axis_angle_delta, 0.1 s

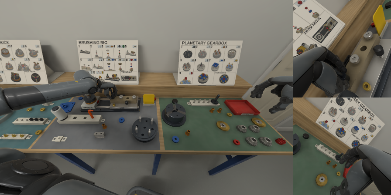R 500 -340 1143, 0 0 -100, 99 17 0, 62, tips 17 7 124, 27 86 125, 6 86 125, -13 40 67. L 562 383 955, 4 -2 -100, -96 28 -4, 17, tips 17 -30 123, 25 -65 125, 6 -62 123, -14 -43 56. Base. Head 15 42. Camera 131 22 1401, 72 19 -67, 26 -97 0

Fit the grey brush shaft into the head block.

right position: 0.0 0.0 0.0; gripper: 6.3; thumb: 0.0 0.0 0.0; index: 0.0 0.0 0.0; middle: 0.0 0.0 0.0; ring: 0.0 0.0 0.0
left position: 0.0 0.0 3.6; rotation: 0.29 -0.92 -0.27 0.2; gripper: 2.2; thumb: 0.0 0.4 0.0; index: 0.1 -0.4 0.0; middle: 0.0 -0.4 0.0; ring: 0.0 0.0 0.0
base: 0.0 0.0 0.0
